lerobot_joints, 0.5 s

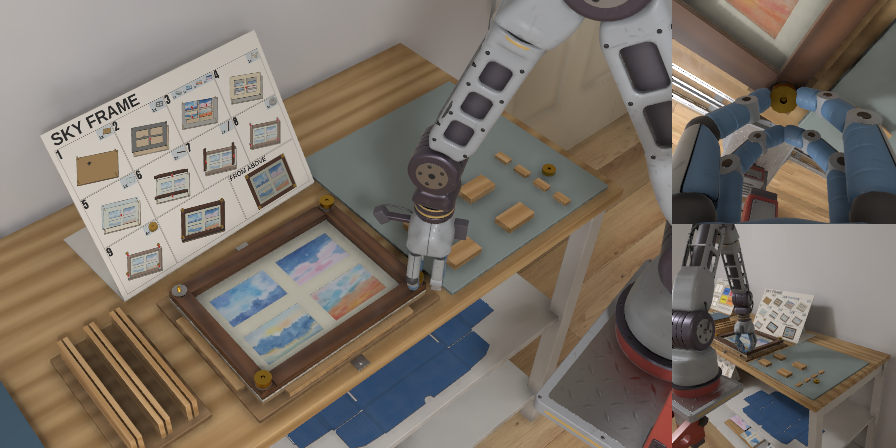R joints -19 25 136 -1 20 82, 639 121 859, 0 -1 -100, 47 -88 0, 17, tips 18 -16 147, 18 17 146, -18 5 142, -18 -5 143. Torso joints 403. Base. Camera 155 914 1919, 45 -53 -72, -76 -65 0
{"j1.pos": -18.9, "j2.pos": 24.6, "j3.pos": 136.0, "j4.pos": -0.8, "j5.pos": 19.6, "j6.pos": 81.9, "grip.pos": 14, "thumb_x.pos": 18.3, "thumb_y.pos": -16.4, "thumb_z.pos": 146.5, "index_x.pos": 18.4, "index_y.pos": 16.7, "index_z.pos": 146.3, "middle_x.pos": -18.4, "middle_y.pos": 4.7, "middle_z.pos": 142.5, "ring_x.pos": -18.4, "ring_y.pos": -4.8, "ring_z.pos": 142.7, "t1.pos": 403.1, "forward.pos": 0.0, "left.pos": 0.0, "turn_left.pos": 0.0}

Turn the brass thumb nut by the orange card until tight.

{"j1.pos": -19.4, "j2.pos": 24.4, "j3.pos": 136.3, "j4.pos": -0.2, "j5.pos": 19.3, "j6.pos": 96.3, "grip.pos": 2, "thumb_x.pos": 18.4, "thumb_y.pos": 14.0, "thumb_z.pos": 130.1, "index_x.pos": 18.4, "index_y.pos": -24.6, "index_z.pos": 120.9, "middle_x.pos": -18.4, "middle_y.pos": -24.5, "middle_z.pos": 123.1, "ring_x.pos": -18.4, "ring_y.pos": 24.6, "ring_z.pos": 122.3, "t1.pos": 403.2, "forward.pos": 0.0, "left.pos": 0.1, "turn_left.pos": 0.0}
